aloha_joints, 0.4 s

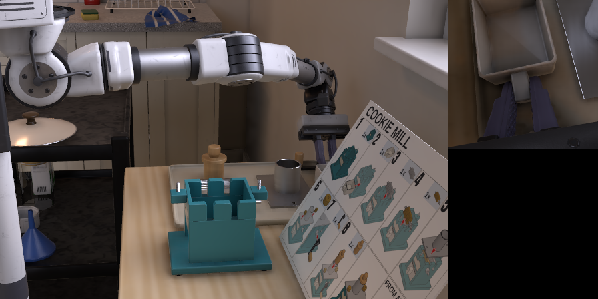R joints 21 93 -116 52 86 -104 -37, 849 -98 31, -28 -57 -77, -91 43 1, 16. Torso joints 581. Base. Camera -74 -1032 554, 53 77 -35, 83 -56 2
[0.361, 1.626, -2.033, 0.902, 1.508, -1.812, -0.646, 0.14, 0.581, 0.000, 0.000, 0.000]

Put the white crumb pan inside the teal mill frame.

[0.364, 1.641, -2.035, 0.912, 1.519, -1.816, -0.646, 0.00, 0.581, 0.000, 0.000, 0.000]
